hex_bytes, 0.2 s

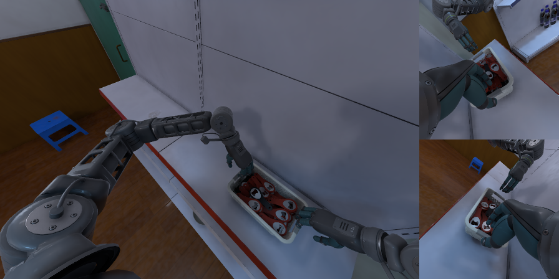R 305 511 41, 0 100 1, -70 -1 71, 36, tips 15 22 125, 21 72 126, 4 73 125, -13 72 122. L 104 514 249, 0 100 1, -70 -1 72, 35, tips 15 -22 124, 21 -72 125, 4 -72 125, -13 -72 121. Base. Head 46 52. Camera 1480, 0 79 62, 100 0 0

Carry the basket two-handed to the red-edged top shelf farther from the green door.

9D576771C800800800A118008008008008008008008008008008008009CF89871E800800800A0E800800800800800800800800800800800800800800800800800
